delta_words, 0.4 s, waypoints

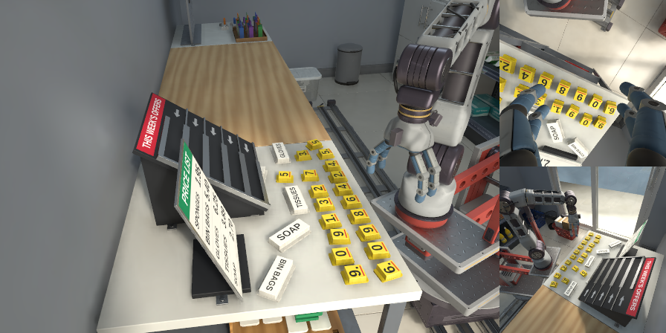R 311 485 671, 0 100 0, 54 0 -84, 112, tips 18 -64 147, 18 64 147, -18 64 147, -18 -64 147. Base. Camera 629, -2 55 84, 100 4 0

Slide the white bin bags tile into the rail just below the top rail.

R left 79 down 7 near 57 ccw 9 close 26t500511500i500483500m500483500r500518500 B500500500
